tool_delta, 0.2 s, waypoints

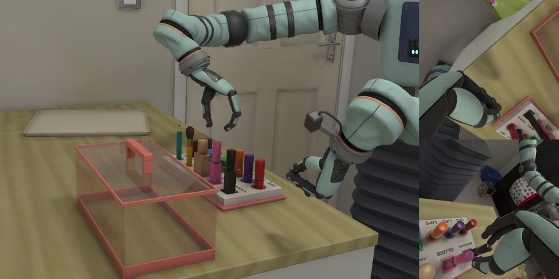R 28 242 988, 0 100 0, 89 0 -45, 29, tips 12 18 105, 21 60 105, 5 60 105. L 150 279 787, -53 25 81, -16 -97 19, 0, tips 10 -33 104, 18 -38 104, 3 -42 105. Base. Camera 1195, 1 27 96, 100 -4 0

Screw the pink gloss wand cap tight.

R501498506500500484501t500500500i500500500m500501500 L500500499501500500500t501498499i501498500m500501499 B500501500
